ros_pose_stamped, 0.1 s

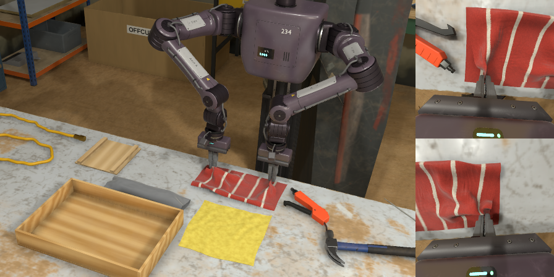R 416 -120 34, 0 0 -100, 1 -100 0, 2. L 402 102 35, 0 0 -100, 1 -100 0, 3. Base. Camera 1888 413 1114, -80 -30 -53, -37 93 3
right_pose: {position: {x: 0.4157, y: -0.1204, z: 0.0342}, orientation: {x: -1.000, y: -0.005, z: 0.000, w: 0.002}}
right_gripper: {position: 0.0019}
left_pose: {position: {x: 0.4016, y: 0.1019, z: 0.0351}, orientation: {x: -1.000, y: -0.004, z: 0.000, w: 0.001}}
left_gripper: {position: 0.0026}
base: {forward: 0.0000, left: 0.0000, turn_left: 0.000}

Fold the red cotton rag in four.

right_pose: {position: {x: 0.4121, y: -0.1208, z: 0.0229}, orientation: {x: -1.000, y: -0.005, z: 0.000, w: 0.002}}
right_gripper: {position: 0.0039}
left_pose: {position: {x: 0.3973, y: 0.1017, z: 0.0223}, orientation: {x: -1.000, y: -0.004, z: 0.000, w: 0.001}}
left_gripper: {position: 0.0041}
base: {forward: 0.0000, left: -0.0002, turn_left: 0.000}
